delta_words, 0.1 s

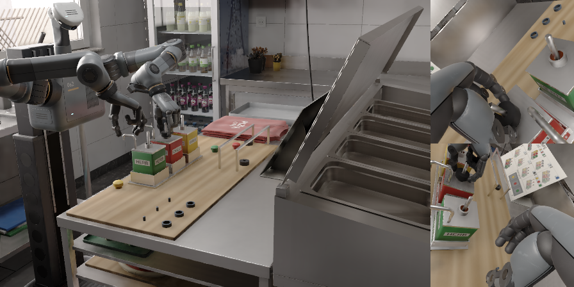R -278 415 1427, -2 100 -1, 88 3 48, 36, tips 17 21 124, 26 73 125, 6 73 125, -13 40 66. L -183 490 1669, -1 100 1, -73 -1 69, 18, tips 16 -22 123, 26 -71 124, 6 -44 72, -13 -40 64. Base. Camera 649, -1 31 95, 100 2 0

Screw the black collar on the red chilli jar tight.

R right 0 open 1t500501500i500500500m500500500r500500500 L right 2 near 2 cw 26 close 15t501489498i499510498m500500498r500500498 B500500500
